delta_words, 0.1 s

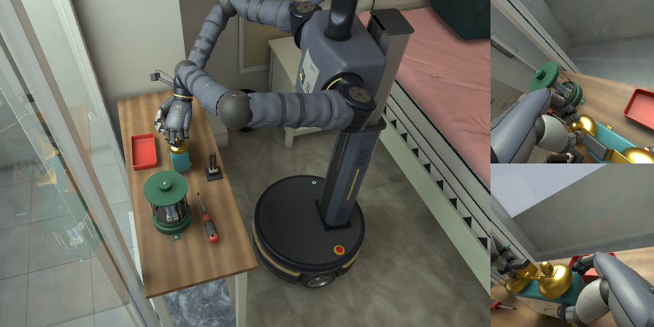R -244 1036 1031, 25 46 -85, -96 0 -28, 52, tips 15 13 124, 24 80 126, 6 80 125, -10 43 56, -22 42 51. L -212 970 918, 0 100 0, 27 0 96, 16, tips 15 -31 125, 24 -62 126, 7 -62 126, -10 -40 65, -21 -39 60. Base. Camera 1124, 1 77 64, 100 -1 0

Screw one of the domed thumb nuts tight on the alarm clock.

R down 1 tipaway 0 close 15t499530494i499486498m500484496r500500500l500500500 L right 0 tipaway 0 close 16t500494500i500506500m500506500r500500501l500500500 B500500500
